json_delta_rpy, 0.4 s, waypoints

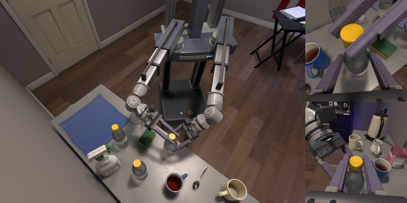R 768 -289 214, 62 72 -32, 76 -65 0, 31. L 763 -294 137, 21 -73 -65, -96 -27 0, 61. Camera 1027 -389 868, -58 3 -81, 8 100 -2

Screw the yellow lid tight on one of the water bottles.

{"right": {"position": {"x": 0.0, "y": -1.5, "z": -0.6}, "rotation": {"roll": 0.3, "pitch": 0.4, "yaw": -17.3}, "grip": 0.32}, "left": {"position": {"x": 0.7, "y": -0.5, "z": -0.3}, "rotation": {"roll": 0.1, "pitch": 0.2, "yaw": 0.2}, "grip": 0.65}}
